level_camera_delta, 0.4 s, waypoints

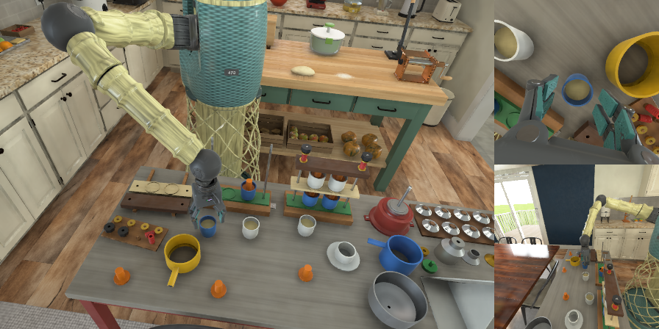R -75 756 591, 1 100 1, -94 1 -33, 72. Camera 1674, 5 66 75, 100 -7 0

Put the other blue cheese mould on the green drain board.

R500529500500500500500
